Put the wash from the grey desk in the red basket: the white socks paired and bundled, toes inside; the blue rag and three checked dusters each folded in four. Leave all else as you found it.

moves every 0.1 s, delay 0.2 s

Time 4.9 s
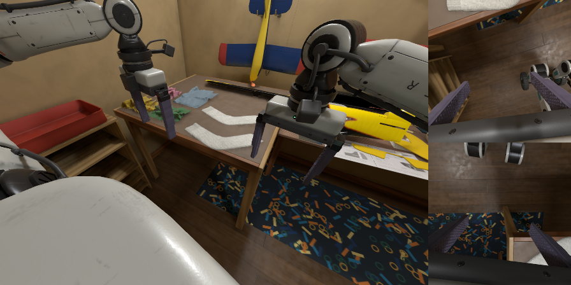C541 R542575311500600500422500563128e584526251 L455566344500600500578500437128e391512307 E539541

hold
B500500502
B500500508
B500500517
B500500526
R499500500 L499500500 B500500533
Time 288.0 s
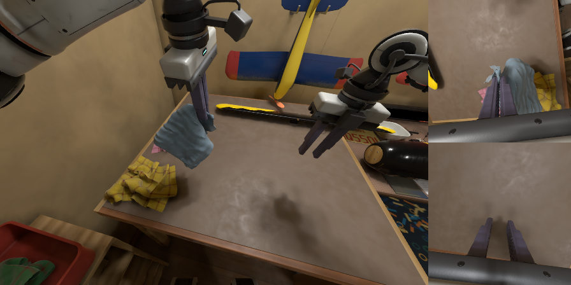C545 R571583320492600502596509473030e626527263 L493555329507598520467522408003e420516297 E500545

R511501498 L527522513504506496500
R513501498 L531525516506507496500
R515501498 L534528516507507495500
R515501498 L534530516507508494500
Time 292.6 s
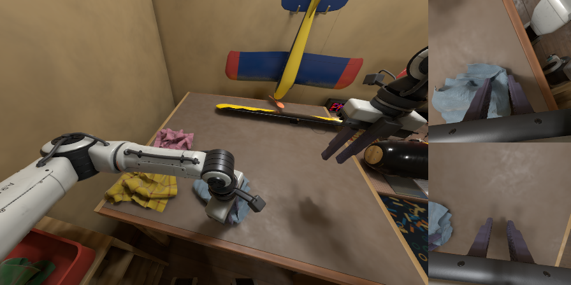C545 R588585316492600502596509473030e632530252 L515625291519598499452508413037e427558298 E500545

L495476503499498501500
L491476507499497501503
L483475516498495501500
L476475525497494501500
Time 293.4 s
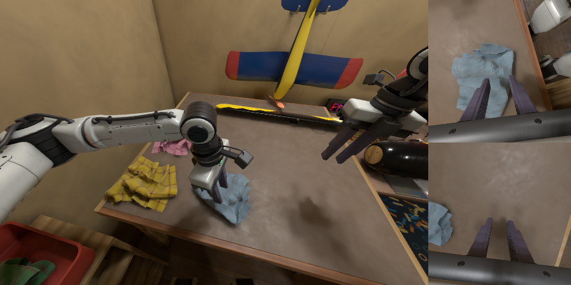C545 R588585316492600502596509473030e632530252 L500602305517598495465502406044e415547298 E500545

L488491514
L497497504500499500500
L500500500
hold
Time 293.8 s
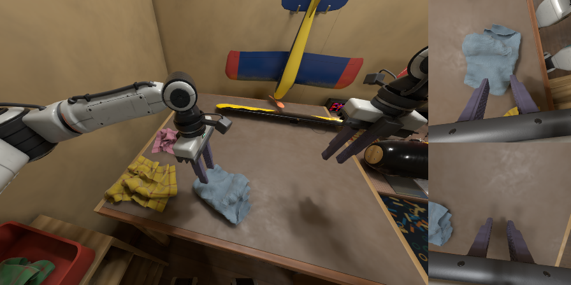C545 R588585316492600502596509473030e632530252 L494597312517598494468500405044e411543297 E500545

hold
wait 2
L500501499
hold
hold
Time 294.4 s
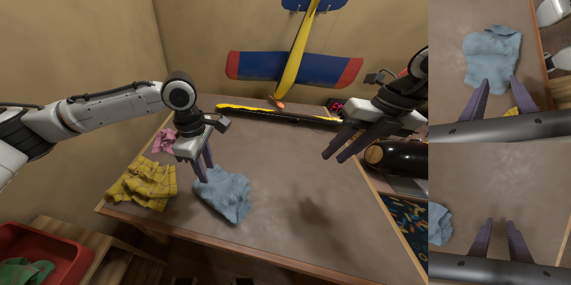C545 R588585316492600502596509473030e632530252 L494598312517598494469500405044e411543297 E500545

hold
R488505503498500500503
R475510506495500501505
R464513508493500501500 L500500500
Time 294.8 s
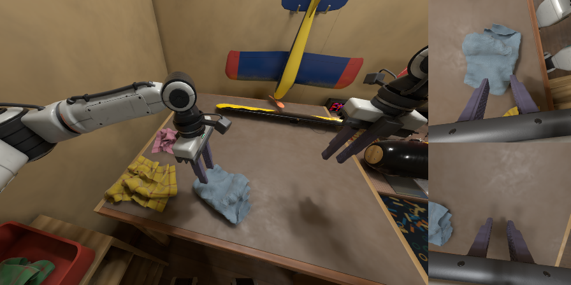C545 R584586317491600500596508473033e631530254 L494598312517598494469500405044e411543297 E500545

R459515509493501501503e479494536
R456517510493501501500e475497538
R455517511492501501500e471502539
R458518510492501501500
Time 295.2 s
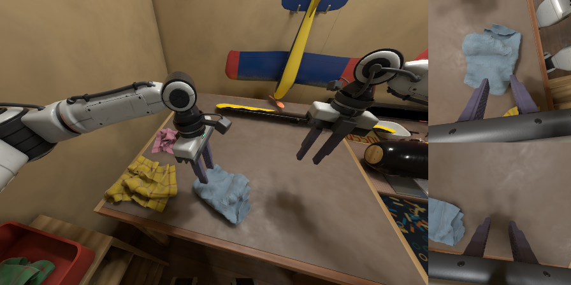C545 R566593321490599488596506471038e622529269 L494598311517598494469500405044e411543297 E500545

R462518508492501501504
R464519504492501501500
R466521502491501501500
R467521500491501501500
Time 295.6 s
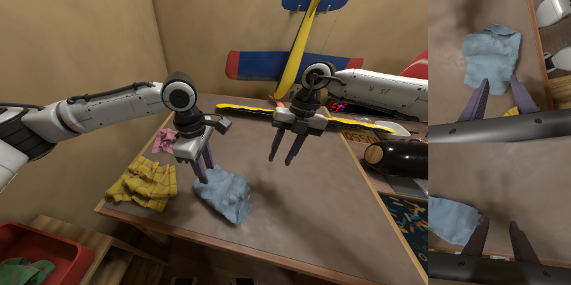C545 R549602324489596475595503469042e608532284 L494598311517598494469500405044e411543297 E500545

R469520499492501501504
R474517498493501501500
R480513498495501501500
R489507499497501501500
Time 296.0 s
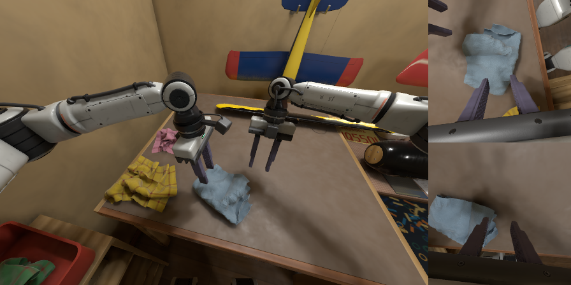C545 R536610324487592463595500467046e595538293 L494598311517598494469500405044e411543297 E500545

R497502500
hold
hold
R496503498505503498500
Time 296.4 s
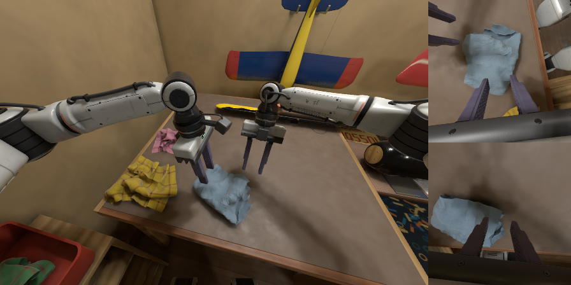C545 R534611324486591461594500467046e593539294 L494598311517598494469500405044e411543297 E500545

R492507496509506496497
R489509493512508495500
R488511492513510495500
R489512492513510494500
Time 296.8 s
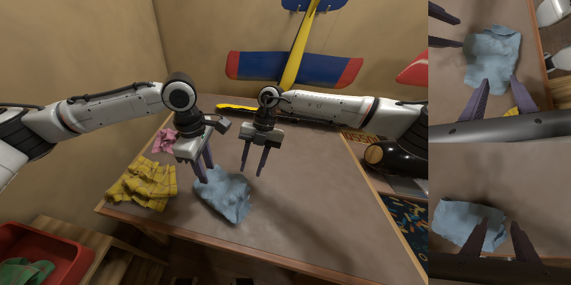C545 R531614322489596473591499459046e596538293 L494598311517598494469500405044e411543297 E500545

R490514493512510493500
R491517494511509494500
R494520495510507494500e493499504
R497520497506505496500e492501504
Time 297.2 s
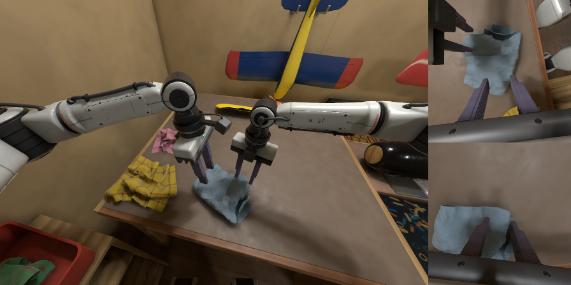C545 R526622318497600495584500445043e596536293 L494598311517598494469500405044e411543297 E500545

R498518499503503498497
R500516499501501500496
R500511500500500500509
R500506500
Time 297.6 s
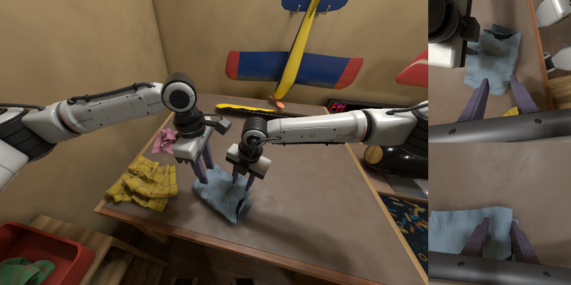C545 R526629318500600500581500442043e593538294 L494598311517598494469500405044e411543297 E500545

hold
R501503500500500500490
hold
hold
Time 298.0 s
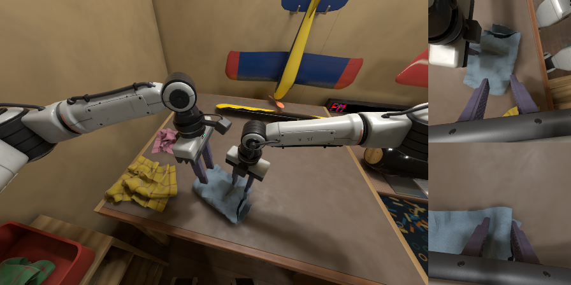C545 R526630318499600500581501442041e593539294 L494598311517598494469500405044e411543297 E500545

R501502499500500499497
hold
hold
hold
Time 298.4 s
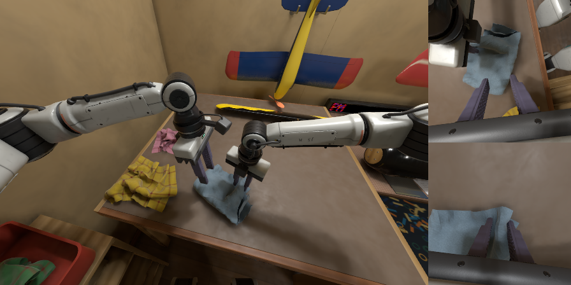C545 R525630318499600501581501442030e593539294 L494598311517598494469500405044e411543297 E500545

R501502499499499499490
hold
hold
hold
R501503499499500500490
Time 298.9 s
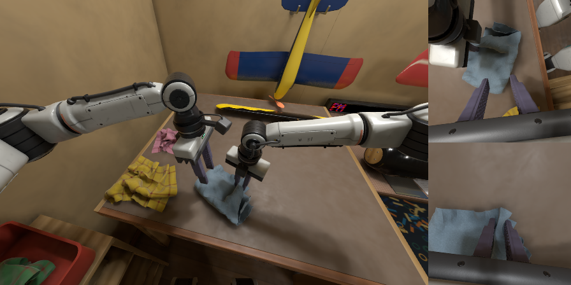C545 R525630318500600500582500442020e593539294 L494598311517598494469500405044e411543297 E500545

hold
hold
hold
R502502499500500499495
R502502499500500499495
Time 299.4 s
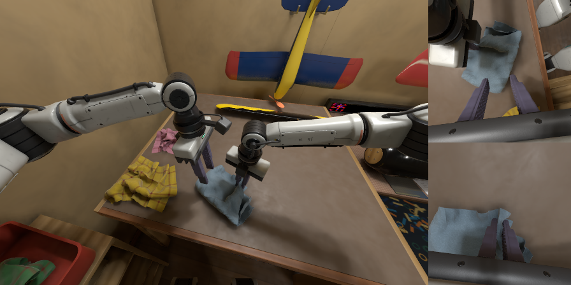C545 R525630318499600500582501442011e593539294 L494598311517598494469500405044e411543297 E500545

hold
hold
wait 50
R502498499500499501500
R504492499501497503500
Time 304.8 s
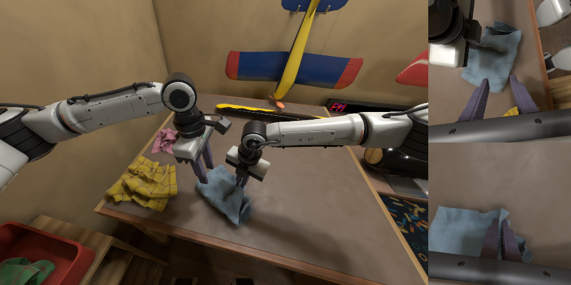C545 R526629318499600500582501443007e593539294 L494598311517598494469500405044e411543297 E500545

R505487499503496504500
R505485499504495505500
R507484498504494507500
R509484498505494510500
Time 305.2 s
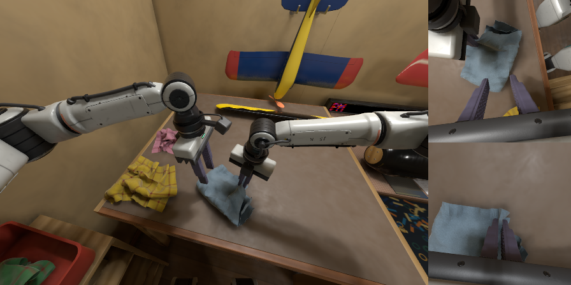C545 R528624317492600505585510448006e600537290 L494598311517598494469500405044e411543297 E500545

R511485498506493512500
R512486498507493513500
R510488498506494513500
R508490498504495510500
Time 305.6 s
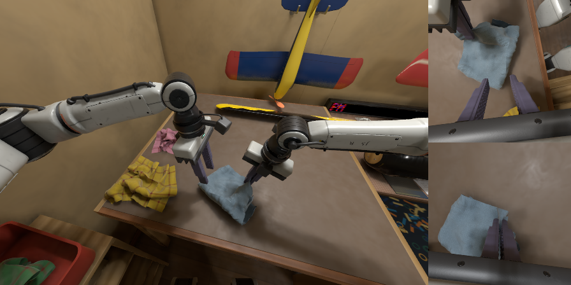C545 R532618317476596512586527458004e615537278 L494598311517598494469500405044e411543297 E500545

R505494499502497506500
hold
hold
hold
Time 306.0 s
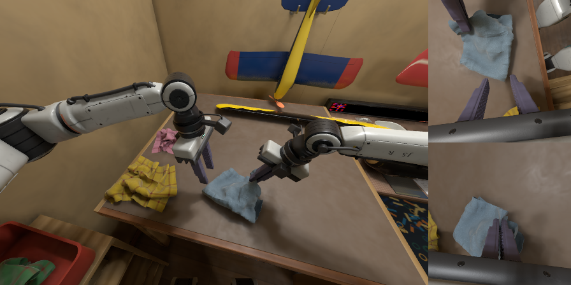C545 R534615316465593515585538464004e622538270 L494598311517598494469500405044e411543297 E500545

R500500500
L501500501500499501500
L503501504499496501500
R500501500 L504503508498493501497
R500501500500500501500 L506504512497491502500
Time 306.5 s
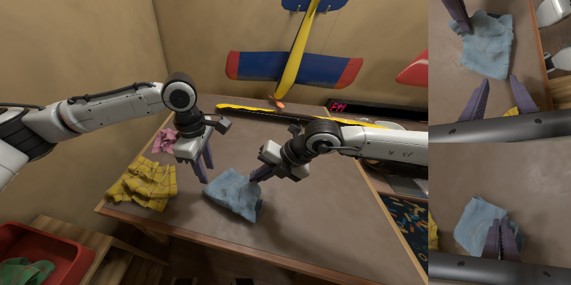C545 R534615316465593515585538463004e622538270 L495598312516599494471499404044e412543297 E500545

L508504514497489502500
R500500500501500501500 L510504516497487502500
R500500500501500502500 L510505518497486502500
R500501500 L511505519496485502500
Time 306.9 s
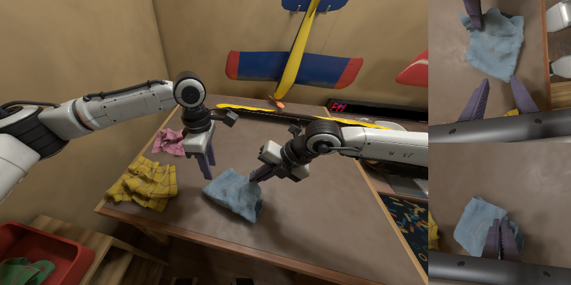C545 R534615316464592515585539464004e622538270 L498600318514599491487493401041e419543299 E500545

R500501500501500502500 L511506519495484502500
R500501500 L511507519495483502500
R501501500501500502500 L512507519495483502500
L512507517495483501497
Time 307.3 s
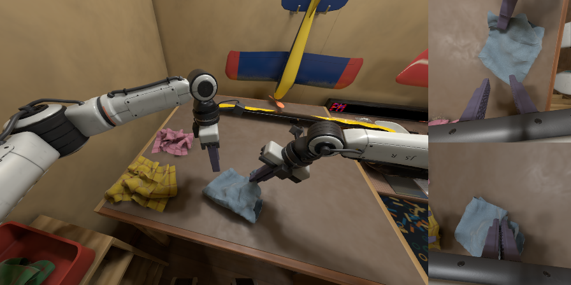C545 R534616316462591516583541464004e623539268 L503602326513598487509486401041e428544301 E500545

R500501500501500502500 L511508515495483501500
R499501500501500502500 L510509513495484500500
R500501500501500502500 L509509510495485500500
R501501500501500503500 L508510506495486500500
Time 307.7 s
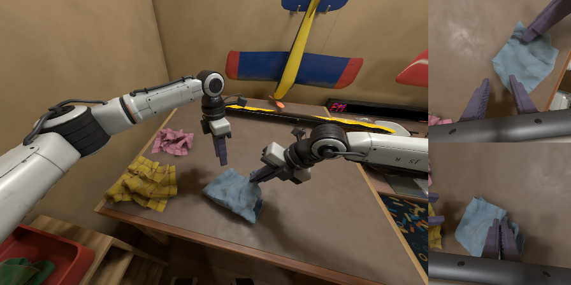C545 R534616316459590518582544464004e625539266 L508606333515597482534478409041e437546302 E500545

R501502499501500503500 L507512502495486500500
R500503499501500503500 L507517498495487500500
R500505500501500504500 L506521496495487499500e498510498
R501505500502500504500 L505522495496489499500
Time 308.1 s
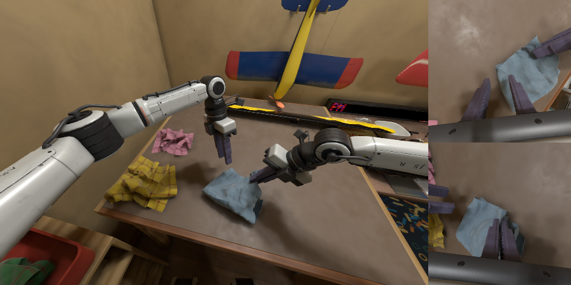C545 R535617316455587519580549465004e626541264 L511612334520595477555470422038e441550301 E500545

R501504500502500503500 L503520495497491500500
R501503500 L502512497498495500500
R501502500500500501500
R500500500
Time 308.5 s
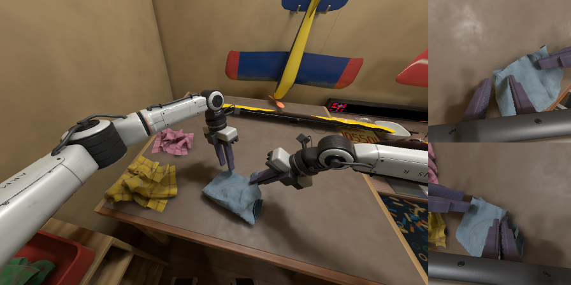C545 R535619316452585521578553466004e627542261 L513620333523594475565466432038e440554301 E500545

hold
hold
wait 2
R499500500 L499499501
hold
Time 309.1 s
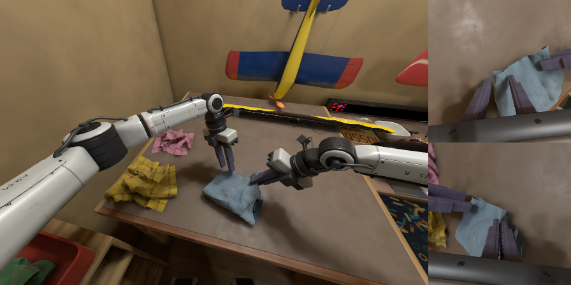C545 R535619316451585521578553466004e628542261 L513620333524594475565466432038e440554301 E500545

hold
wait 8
L502506498
L504512496
L505514495
